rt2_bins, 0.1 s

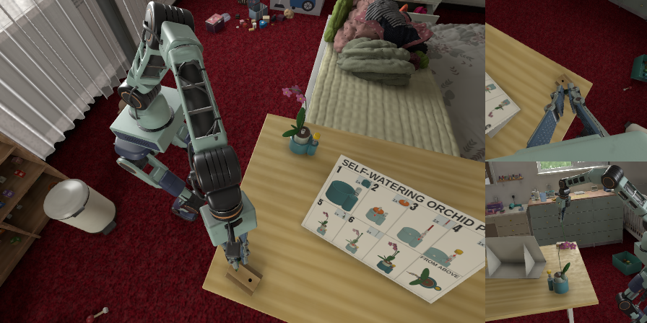R 539 -391 238, 19 -31 -93, -70 -71 10, 11. Base. Camera 606 -459 852, -21 45 -87, 94 35 -5

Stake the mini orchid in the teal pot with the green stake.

0 130 135 137 129 127 132 255 128 128 128
